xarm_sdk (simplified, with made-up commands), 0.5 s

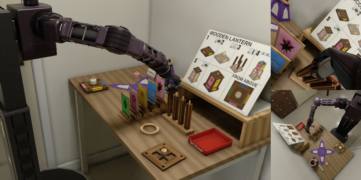R 536 -399 953, 0 0 -100, 99 -12 0, 15, tips 13 24 104, 20 52 105, 5 52 105, -8 34 53, -17 32 46. Base. Camera -301 -1254 1512, 53 73 -42, 81 -59 1
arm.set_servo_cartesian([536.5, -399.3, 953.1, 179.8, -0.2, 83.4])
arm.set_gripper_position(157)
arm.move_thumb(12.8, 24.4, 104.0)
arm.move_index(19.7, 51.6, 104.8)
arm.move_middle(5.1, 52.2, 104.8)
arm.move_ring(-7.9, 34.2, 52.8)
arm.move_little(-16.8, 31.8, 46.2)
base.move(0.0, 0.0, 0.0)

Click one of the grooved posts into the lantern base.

arm.set_servo_cartesian([535.1, -391.0, 1071.1, 179.6, -0.3, 82.8])
arm.set_gripper_position(3)
arm.move_thumb(14.5, 41.0, 98.3)
arm.move_index(18.4, 44.1, 102.3)
arm.move_middle(4.5, 44.8, 101.6)
arm.move_ring(-8.0, 34.3, 53.2)
arm.move_little(-16.4, 31.8, 46.0)
base.move(-0.2, 0.0, 0.0)
